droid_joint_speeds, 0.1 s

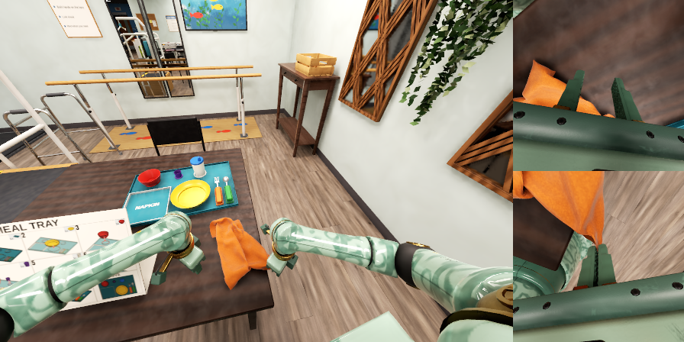R joints 29 38 -59 110 74 -109 59, 338 -180 41, 0 -1 -100, 55 -83 0, 2. L joints 59 27 -83 97 88 -102 51, 414 98 90, 0 0 -100, 77 64 0, 40. Torso joints 376. Base. Head -18 40. Camera 134 -27 677, 73 -24 -64, -31 -95 0

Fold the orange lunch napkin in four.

[-0.10, 0.29, 0.09, 0.14, 0.01, 0.17, -0.17, 0.96, 0.01, -0.09, -0.01, -0.11, 0.03, -0.02, 0.06, 0.63, 0.000, 0.000, 0.000, 0.00, 0.00, 0.00]
